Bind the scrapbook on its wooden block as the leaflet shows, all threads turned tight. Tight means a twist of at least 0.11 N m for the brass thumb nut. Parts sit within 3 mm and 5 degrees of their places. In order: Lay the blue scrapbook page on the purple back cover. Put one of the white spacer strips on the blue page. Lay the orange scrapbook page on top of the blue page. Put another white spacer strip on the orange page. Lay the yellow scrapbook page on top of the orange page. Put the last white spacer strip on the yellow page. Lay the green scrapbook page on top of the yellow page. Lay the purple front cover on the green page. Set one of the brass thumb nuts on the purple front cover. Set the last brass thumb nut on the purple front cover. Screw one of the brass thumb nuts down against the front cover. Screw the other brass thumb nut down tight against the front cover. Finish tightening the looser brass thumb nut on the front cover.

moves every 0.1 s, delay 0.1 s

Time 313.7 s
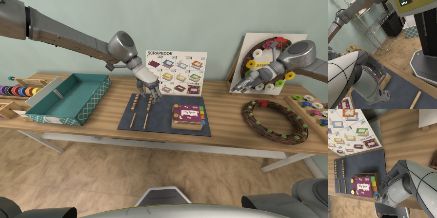C548 R587582358416535458505582557005t516535635i517566635m507547580r489544571e647545278 L483588348500600500414500551043t514479634i526420636m507420635r489457571e402502315 E497548

hold
hold
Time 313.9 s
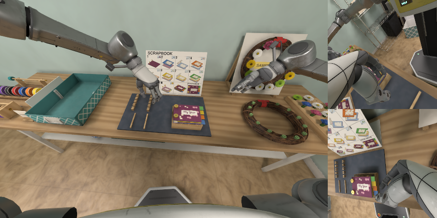C548 R587582358416535458505582557005t516535635i517566635m507547580r489544571e647545278 L483588348500600500414500551043t514479634i526420636m507420635r489457571e402502315 E497548

done
